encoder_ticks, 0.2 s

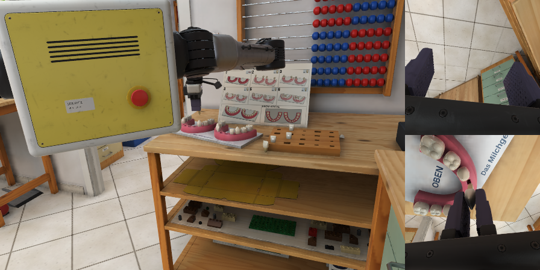R joints 76 67 -85 108 83 -85 -23, 474 -379 908, 0 0 -100, -90 44 0, 12. L joints 108 20 -86 102 109 -96 84, 449 15 1140, 0 0 -100, 0 -100 0, 94. Torso joints 296. Base. Camera -672 18 1196, 89 -32 -32, -36 -93 -6
2917,2814,1083,3280,2989,1086,1789,12,3275,2274,1072,3209,3285,951,3002,94,296,0,0,2048

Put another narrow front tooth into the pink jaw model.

2893,2760,1075,3233,2966,1109,1788,7,3275,2274,1073,3210,3285,952,3003,94,296,0,0,2048
